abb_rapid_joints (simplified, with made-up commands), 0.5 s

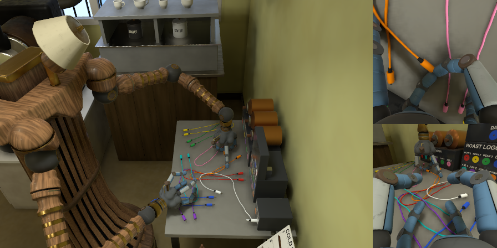R joints 58 57 -126 117 -84 -13 -96, 560 104 97, 43 90 -5, 62 -34 -70, 76, tips 0 -48 179, 48 0 179, 0 48 179, -48 0 179. L joints 66 81 -106 92 80 -74 49, 667 466 5, 0 0 -100, -94 -34 0, 0, tips 0 10 162, 132 0 169, 0 -9 160, -132 0 168. Torso joints 351. Base. Camera 921 -841 1328, -27 72 -64, 95 32 -5
T_ROB_R: MoveAbsJ [57.7,56.8,-125.8,116.5,-84.1,-13.0,-96.2], v10, fine, tool0;
T_ROB_R: g_MoveTo 76.2;
T_ROB_R: Set_thumb [0.0,-48.1,179.2];
T_ROB_R: Set_index [48.1,0.0,179.1];
T_ROB_R: Set_middle [0.3,47.7,179.3];
T_ROB_R: Set_ring [-47.9,0.4,179.3];
T_ROB_L: MoveAbsJ [65.6,80.9,-106.0,92.5,79.8,-74.4,49.1], v10, fine, tool0;
T_ROB_L: g_MoveTo 0.0;
T_ROB_L: Set_thumb [0.0,9.6,161.7];
T_ROB_L: Set_index [131.5,-0.2,169.2];
T_ROB_L: Set_middle [0.4,-8.8,160.4];
T_ROB_L: Set_ring [-131.9,0.4,168.4];
Set_torso [350.8];
Set_base [0.0,0.0,0.0];

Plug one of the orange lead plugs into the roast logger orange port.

T_ROB_R: MoveAbsJ [57.7,56.7,-125.8,116.5,-84.4,-13.0,-96.0], v10, fine, tool0;
T_ROB_R: g_MoveTo 76.3;
T_ROB_R: Set_index [47.8,0.0,179.1];
T_ROB_R: Set_middle [0.4,47.4,179.2];
T_ROB_R: Set_ring [-47.6,0.5,179.2];
T_ROB_L: MoveAbsJ [65.8,82.9,-105.2,94.1,81.4,-75.4,50.0], v50, fine, tool0;
T_ROB_L: Set_thumb [0.0,-7.8,146.7];
T_ROB_L: Set_index [120.7,-0.2,175.6];
T_ROB_L: Set_middle [0.4,16.0,138.4];
T_ROB_L: Set_ring [-117.7,0.4,176.4];
Set_base [-0.1,0.0,0.0];
